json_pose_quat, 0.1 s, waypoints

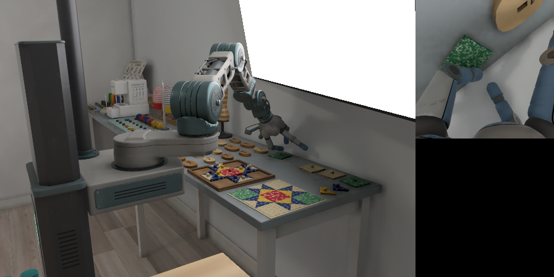R 752 210 52, 62 8 -78, 77 10 63, 17, tips 0 -18 157, 124 0 138, 0 18 158, -124 0 138. Base. Camera -245 -963 465, 46 85 -24, 87 -48 -3
{"arm": {"position": [0.752, 0.210, 0.052], "rotation": [0.218, 0.624, 0.708, 0.249], "gripper": 0.017, "thumb": [0.000, -0.018, 0.157], "index": [0.124, 0.000, 0.138], "middle": [0.000, 0.018, 0.158], "ring": [-0.124, 0.000, 0.138]}, "base": [0.000, 0.000, 0.000]}

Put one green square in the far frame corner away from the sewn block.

{"arm": {"position": [0.757, 0.211, 0.044], "rotation": [0.218, 0.623, 0.708, 0.252], "thumb": [0.000, -0.017, 0.157], "middle": [0.000, 0.017, 0.158], "ring": [-0.123, 0.000, 0.139]}}
